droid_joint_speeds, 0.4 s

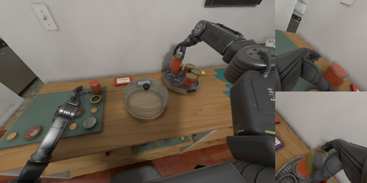R joints 109 41 -110 39 113 -60 -14, 692 -413 997, 0 0 -100, 99 15 0, 68, tips 14 0 105, 21 81 106, 5 81 106, -9 36 47, -18 35 43. L joints 16 34 -19 106 0 -40 118, 631 234 853, 74 -61 -29, -63 -77 0, 81, tips 13 11 103, 18 -89 104, 4 -90 106, -11 -90 102, -24 -88 86. Torso joints 604. Base. Head -11 45. Camera 134 -16 1276, 69 -13 -71, -19 -98 0

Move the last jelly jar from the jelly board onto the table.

[-0.16, -0.08, -0.23, 0.09, -0.35, 0.34, 0.92, 0.34, 0.000, 0.000, 0.000, 0.000, 0.000, 0.000, 0.000, 0.000, 0.000, 0.000, 0.000, 0.000, 0.000, 0.000, 0.000, 0.00, 0.00, 0.00, 0.00, 0.00, 0.00, 0.00, 0.00, 0.000, 0.000, 0.000, 0.000, 0.000, 0.000, 0.000, 0.000, 0.000, 0.000, 0.000, 0.000, 0.000, 0.000, 0.000, 0.000, 0.000, 0.000, 0.000, 0.00, 0.00]
